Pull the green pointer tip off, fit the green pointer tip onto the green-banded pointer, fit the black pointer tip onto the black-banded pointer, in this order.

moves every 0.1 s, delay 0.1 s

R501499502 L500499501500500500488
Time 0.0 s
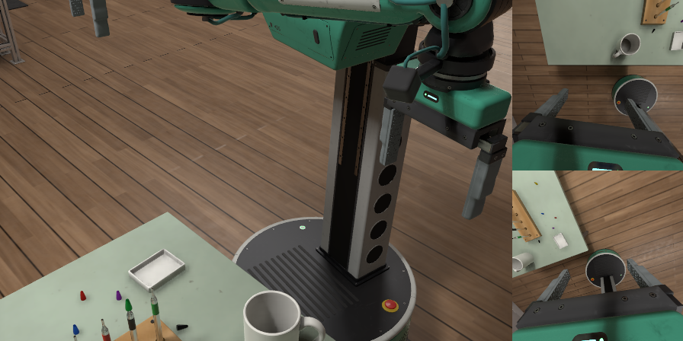C534 R431577466501600500443500582110e410534556 L547590372500600501444499583110e484548438

L495500501
L486503502500499500476
R500499501 L472507501500498500500
L457510501499498500463
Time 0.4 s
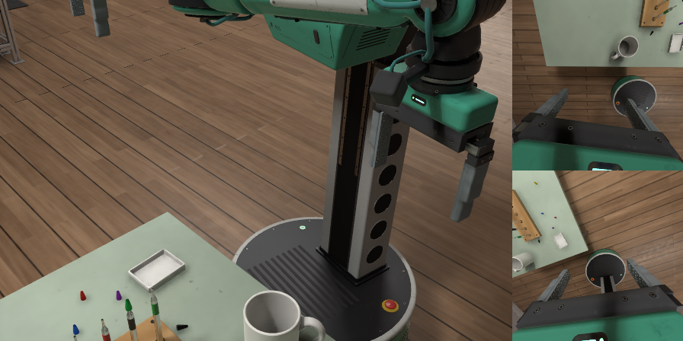C534 R431576466501600501443500583110e410534556 L543591372500600501443499582109e483549439

L449512501499497500500
L446513501500497500482
L445514500500497501500
L445514500500497501488
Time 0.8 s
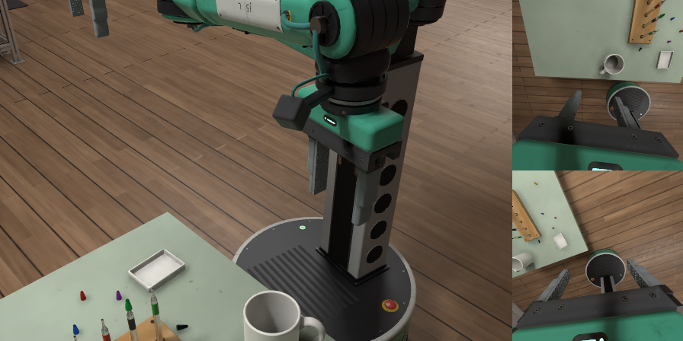C534 R430577466501600501443500582110e410534556 L520598372501600501439500580061e476555450

L446514500499497501500
L446514501499497501488
L445514501500497501500
L445513500500497501488
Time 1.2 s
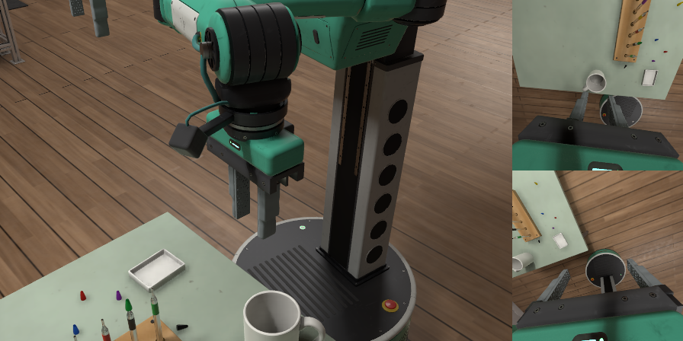C534 R431576466501600500443500582110e410534556 L496604371500600500436500577037e473560460

L446514500499497500500
L445514500499497501500
L447517500500497501500
L451522499500497501500
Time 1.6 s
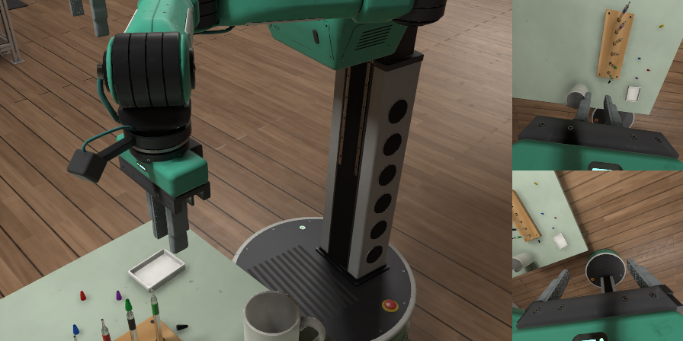C534 R430576466501600500443500582110e410534556 L471611371501600500432500573024e472564464

L465530499
L484535499499499501500
L497531500
L501520500
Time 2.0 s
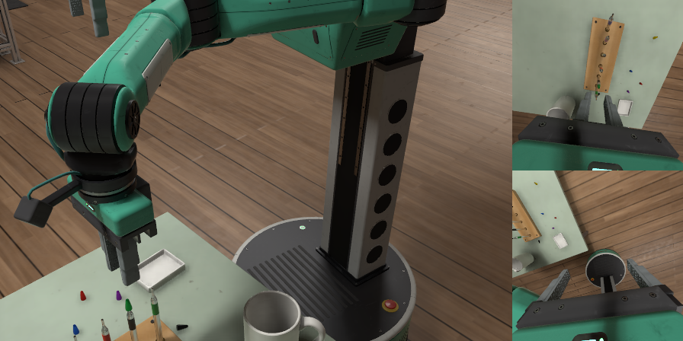C534 R430577466501600500443500582110e410534556 L459626371501600500430500572024e472570463

L501510500
L501504501
L501501501
hold
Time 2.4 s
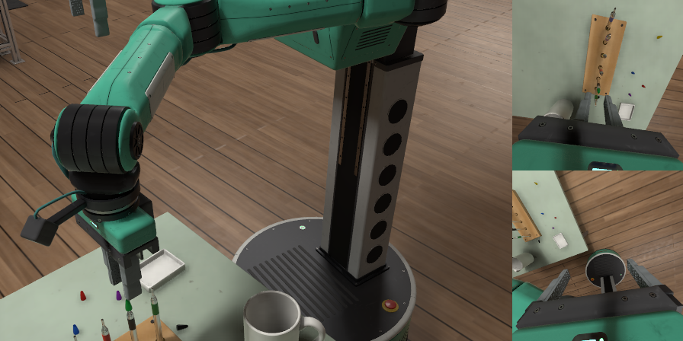C534 R431576466501600500443500582110e410534556 L459630371500600500430500572024e472573463

hold
hold
hold
L502499501
L503498501
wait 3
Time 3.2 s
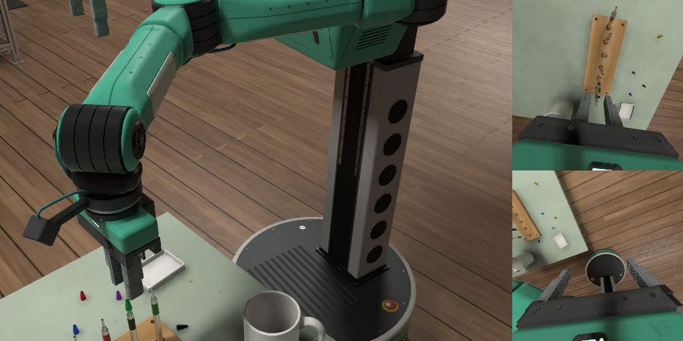C534 R431576466501600500443500582110e410534556 L459630371500600500430500572024e472573463

L500503501
L499507501
L499512501
L499516501
L499517501
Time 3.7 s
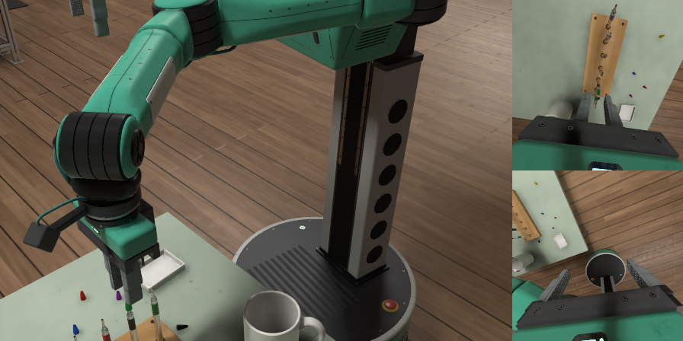C534 R430576466501600500443500582110e410534556 L459633371500600500430500572024e472574463

L500514501
L501510501
L501506501
L501502501
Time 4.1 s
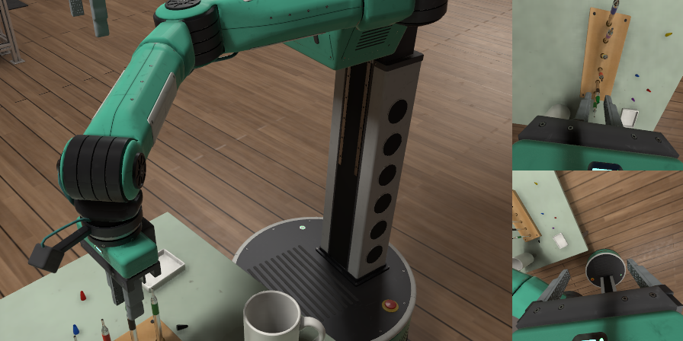C534 R430576466501600500443500582110e410534556 L458640371500600500430500572024e472578463

L501500501
L501499501500500500475
hold
hold
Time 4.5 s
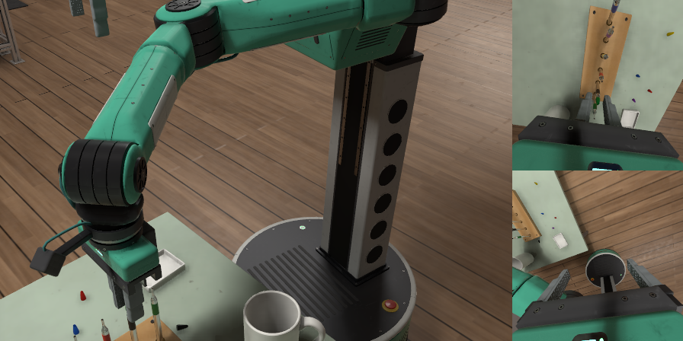C534 R431576466501600500443500582110e410534556 L458641371500600500430500572011e473578463

hold
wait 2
Le500492497
Le499478495
Le499471492
